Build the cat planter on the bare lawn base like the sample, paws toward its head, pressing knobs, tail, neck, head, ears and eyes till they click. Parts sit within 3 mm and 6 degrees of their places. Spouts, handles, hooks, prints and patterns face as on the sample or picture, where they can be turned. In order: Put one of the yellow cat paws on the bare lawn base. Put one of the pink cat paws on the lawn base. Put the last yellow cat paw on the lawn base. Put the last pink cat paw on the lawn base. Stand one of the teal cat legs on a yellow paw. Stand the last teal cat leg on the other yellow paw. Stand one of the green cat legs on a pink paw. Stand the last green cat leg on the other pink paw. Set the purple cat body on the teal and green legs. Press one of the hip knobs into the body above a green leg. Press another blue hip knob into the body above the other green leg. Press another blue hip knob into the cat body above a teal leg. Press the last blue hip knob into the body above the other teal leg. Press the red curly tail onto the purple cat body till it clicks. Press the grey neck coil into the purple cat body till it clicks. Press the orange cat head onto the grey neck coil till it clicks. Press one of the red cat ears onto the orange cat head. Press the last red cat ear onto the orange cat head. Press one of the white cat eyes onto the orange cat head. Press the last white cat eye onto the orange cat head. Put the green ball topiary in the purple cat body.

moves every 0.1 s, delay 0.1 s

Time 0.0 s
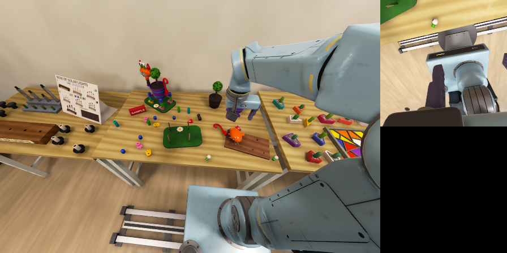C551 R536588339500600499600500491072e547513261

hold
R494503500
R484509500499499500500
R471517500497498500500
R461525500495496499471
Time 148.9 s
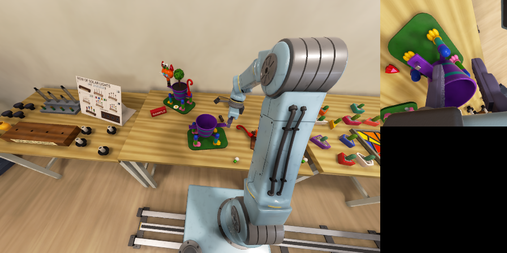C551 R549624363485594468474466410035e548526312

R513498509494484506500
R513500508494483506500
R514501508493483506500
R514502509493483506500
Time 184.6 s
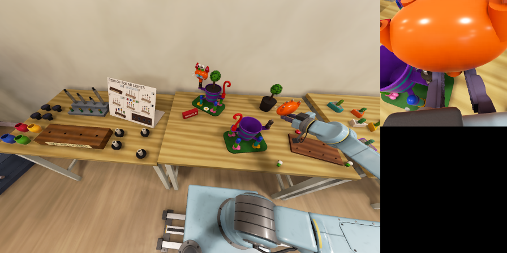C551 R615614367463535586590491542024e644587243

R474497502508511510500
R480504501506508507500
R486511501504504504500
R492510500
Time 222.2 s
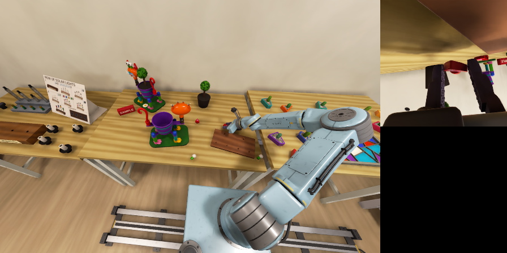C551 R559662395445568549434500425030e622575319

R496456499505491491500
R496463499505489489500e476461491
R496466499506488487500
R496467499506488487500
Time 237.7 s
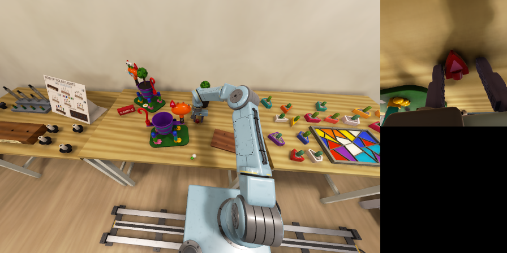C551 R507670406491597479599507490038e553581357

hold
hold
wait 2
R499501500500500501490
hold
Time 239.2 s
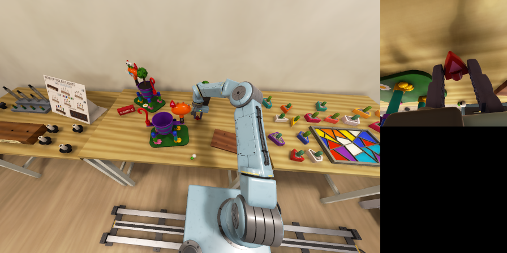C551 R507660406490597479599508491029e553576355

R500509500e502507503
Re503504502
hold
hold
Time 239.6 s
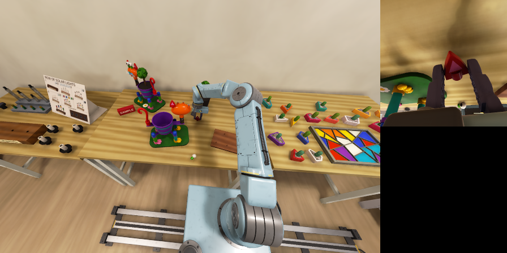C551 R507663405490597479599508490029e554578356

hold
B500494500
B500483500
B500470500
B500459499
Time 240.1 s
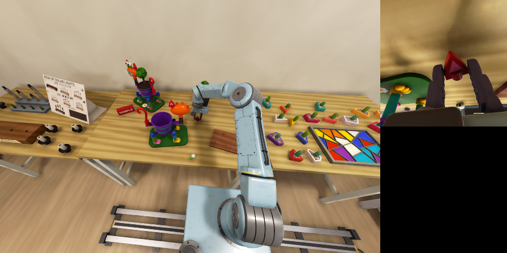C551 R507663405491597479599507491029e555578356

B501450499
B501444500
B501440500
B501438500
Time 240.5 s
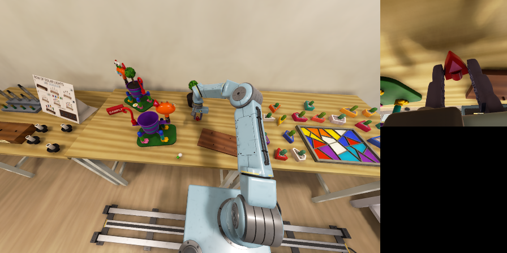C551 R507663405490597479599508490029e554578356

B501440499
B501443499
B501450499
B501460500
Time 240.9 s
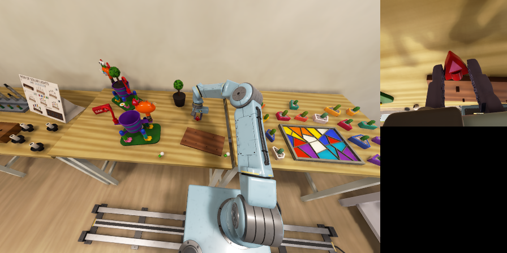C551 R507663405490597479599508490029e554578356

B500470500
B500481500
hold
hold
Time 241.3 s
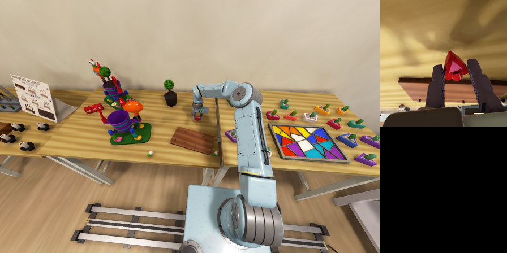C551 R507663406490597479599508491029e554578356

hold
hold
hold
hold
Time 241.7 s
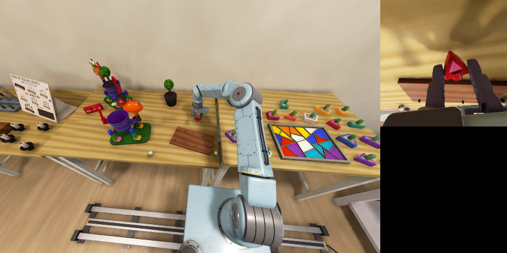C551 R507663405490597479599508491029e554578356

R493492498502500500500
R486483495504500500500
R480475493510500499500
R477473494515500498500
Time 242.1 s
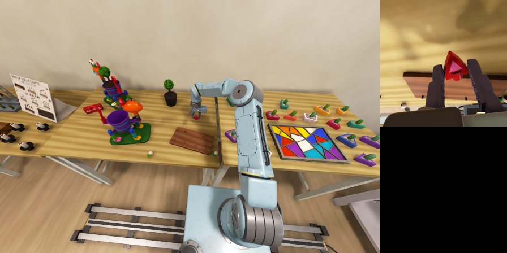C551 R503658404491598484599508491029e553574355

R476472493518500498500
R475473494518500499500
R475473494518500499500
R474474493519500498500e480469477
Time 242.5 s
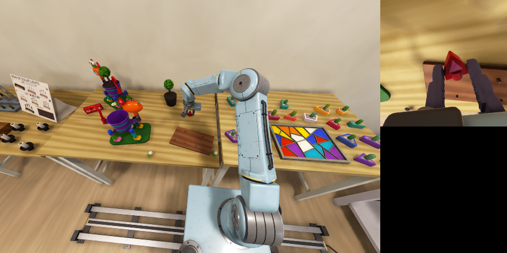C551 R492646401493599510599508493029e548558346

R474474493519500498500
R474474493518501498500
R474474493518501498500
R474473493518500498500
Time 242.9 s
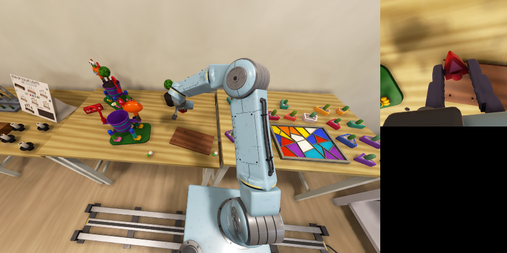C551 R481635398496593537600506494029e537546335

R474474493518500499500
R473475492519500499500
R472474491519501498500
R472474492518501498500
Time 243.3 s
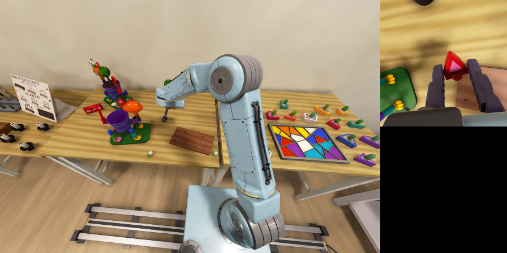C551 R469624395498579561600506497029e524537323

R473475492518501498500
R472475491519500499500
R471475490519500499500
R472476491518501498500
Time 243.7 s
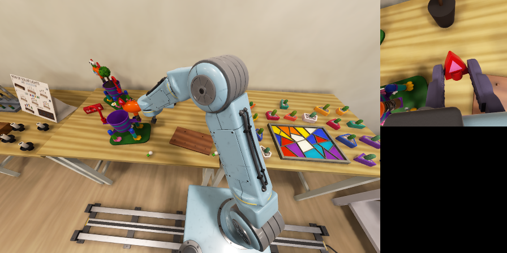C551 R457613391500559581600504497029e513534313

R471476491518501498500
R471477490519500498500
R471478489519500498500
R469478489518500498500
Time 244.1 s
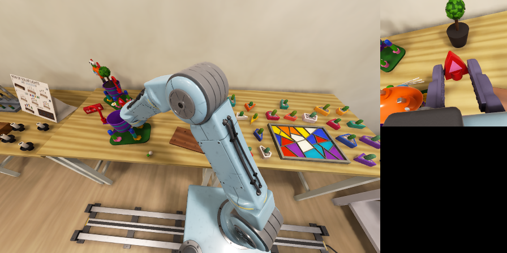C551 R445602386501535594600502498029e502536306

R467481488517500498500
R467485487516500499500
R474496490510500499500
R484506494504500500500
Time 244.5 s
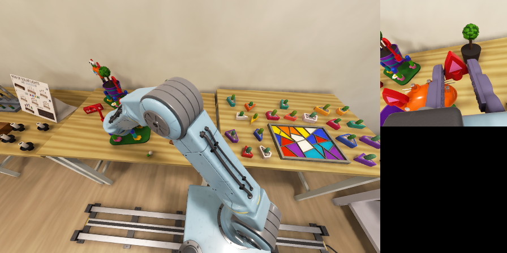C551 R431595381502511599600501498029e491540301

R492507497501500500500
hold
hold
R501501501
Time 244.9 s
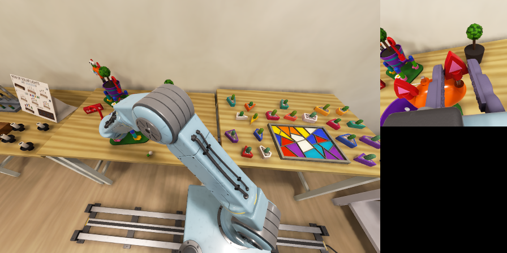C551 R428597380502510600600501498029e486544300

hold
hold
R501504501499502503500
R501507502498503506500
hold
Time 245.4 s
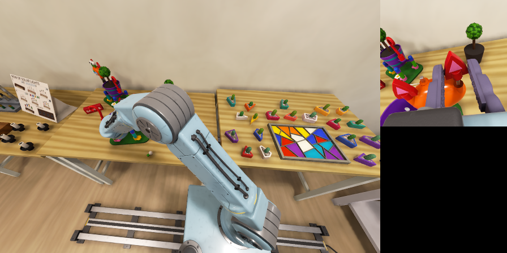C551 R428598380503510599600502496029e486544301

R500501500
R500500500500500501500
hold
hold
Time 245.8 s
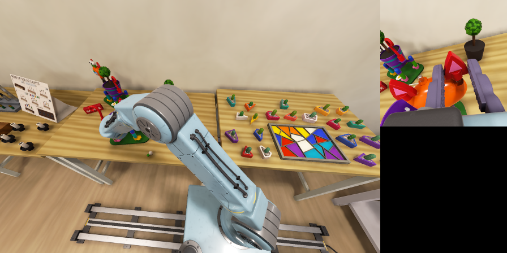C551 R428599380504512599600506495029e486545301

hold
R500501500499501500500
hold
R500501500
R500501500
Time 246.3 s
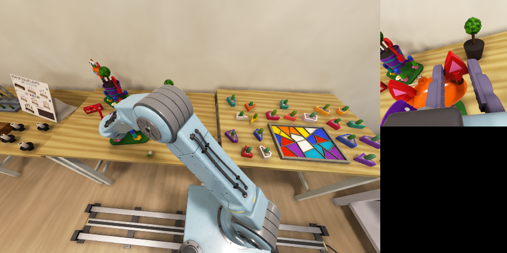C551 R428600381505513599600506494029e486545301

R500502500
R500503500
R500503500
R500502500
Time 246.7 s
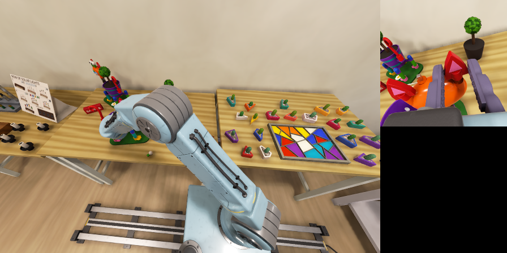C551 R428600381505513599600506494029e485545302

hold
hold
R500503500
R500506500
R500507500
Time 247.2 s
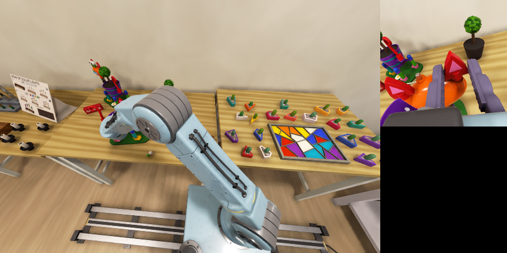C551 R428601381505513599600506494029e485546302

R499506500
R498508500
R497510500
R496512500
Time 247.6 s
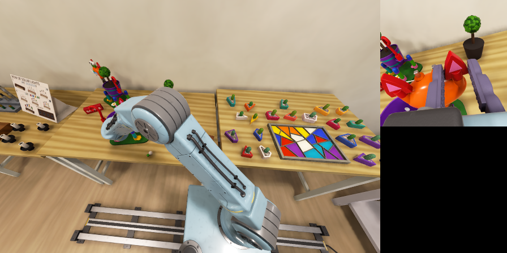C551 R428603381506511599600506493029e483547302

R496514500
R496514500
hold
hold
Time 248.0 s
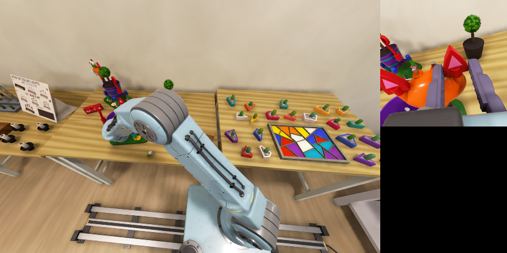C551 R428604381506510599600506493030e483548303

R498505500
R499501500498499500510
R500500500498499500506
hold
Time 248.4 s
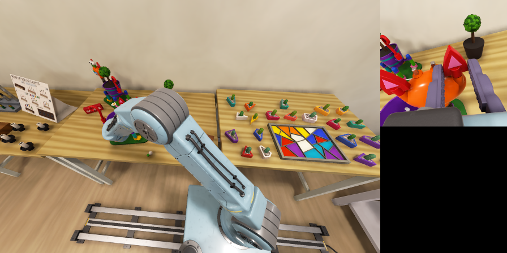C551 R428604381505511599600506494030e483547302

hold
hold
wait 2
R499500500
R497499499
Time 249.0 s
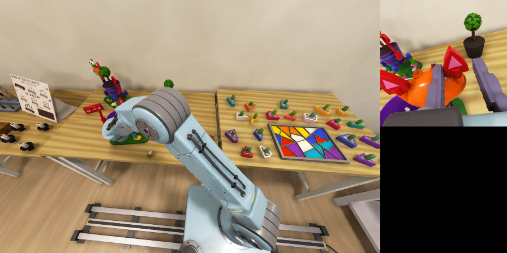C551 R428604381505512599600506494036e484547302

R497494491
R498489482
R498488479498495497500
R496492482495490494485
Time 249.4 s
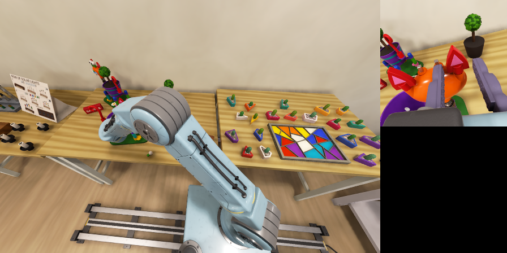C551 R427601377505512599600506494036e484545300

R497493488493487493500
R497493492492486492500
R498493495492486491500
R498493497492485491500
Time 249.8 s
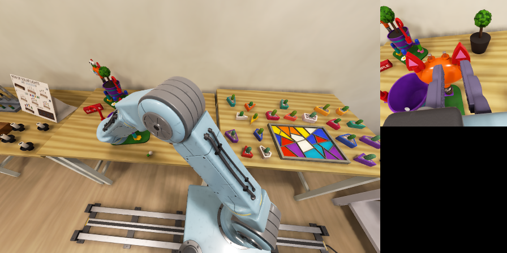C551 R426598371489522597599496512021e492537298

R499492498492485491500
R499492499492485491500
R499492499493485492500
R500492500493485492500
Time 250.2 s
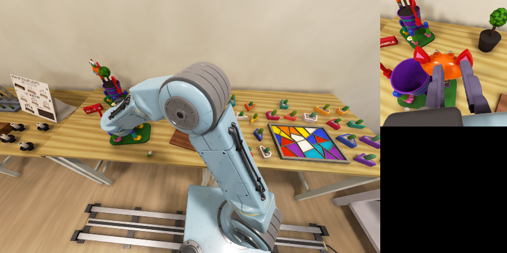C551 R425595370472536589593486535021e502531298

R501492500492486491500
R500493500492486491500
R500493501492486492500
R501493501493486492500
